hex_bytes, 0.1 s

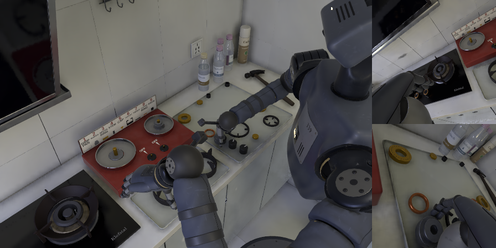R 126 1004 1005, 0 100 0, 4 0 100, 65, tips 15 7 124, 24 87 125, 6 87 125, -10 40 66, -21 39 60. L -100 661 462, 0 100 0, 88 0 -48, 96, tips 15 12 123, 21 -106 124, 4 -106 125, -13 -107 122, -28 -104 102. Base. Camera 1026, -2 67 74, 100 3 0

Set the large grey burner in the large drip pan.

8008008008008008006D3800800800800800800800800800800800800800800800800800800800800800000800800800800800800800800800800800800800800800800800800
